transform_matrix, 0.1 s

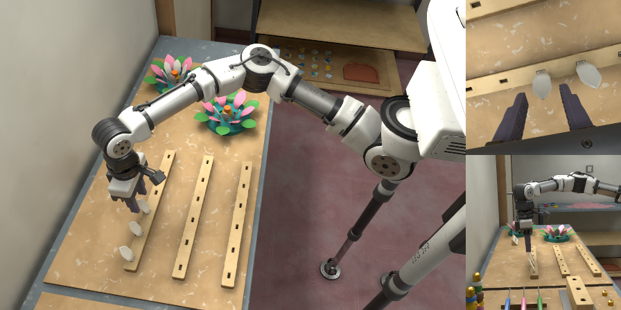R 812 134 886, -6 -1 -100, 0 100 -1, 42. Base. Camera 534 580 1652, 7 -63 -77, -99 -16 4
matrix: -0.998 0.004 -0.061 0.812 0.005 1.000 -0.006 0.134 0.061 -0.006 -0.998 0.886; gripper: 0.042
base: 0.000 0.000 0.000

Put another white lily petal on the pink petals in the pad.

matrix: -0.998 0.003 -0.062 0.811 0.003 1.000 -0.005 0.133 0.062 -0.006 -0.998 0.872
